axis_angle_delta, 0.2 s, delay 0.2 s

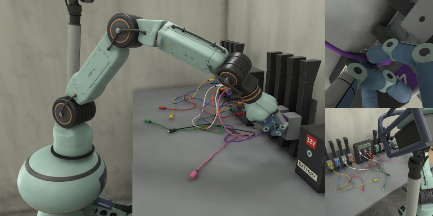R 616 -281 97, 58 1 -81, 81 5 58, 22, tips 0 28 102, 10 -11 129, -7 -12 128. Base. Camera 202 -946 447, 9 94 -33, 99 -12 -6

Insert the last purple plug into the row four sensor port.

position: -0.8 0.1 -0.1; rotation: -0.66 -0.67 -0.33 0.3; gripper: 1.7; thumb: 0.0 0.0 0.0; index: -1.9 0.8 -0.7; middle: 1.8 0.9 -0.8
base: 0.1 0.0 0.0
